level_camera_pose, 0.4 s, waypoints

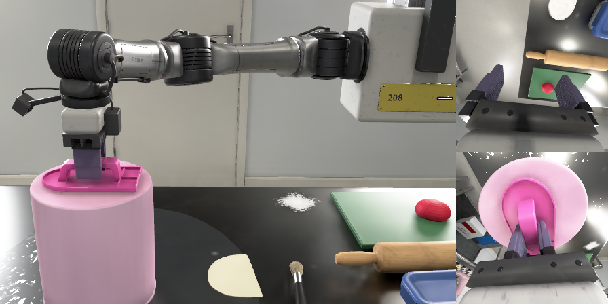R -204 312 717, 0 100 0, -5 0 100, 22. L 616 319 784, 0 100 0, -100 0 -5, 94. Base. Camera 542, 1 37 93, 100 -3 0
R449578429500600500495500600022 L654580446500600500400500495094 B500500500

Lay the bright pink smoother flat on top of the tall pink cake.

R449579429500600500495500600050
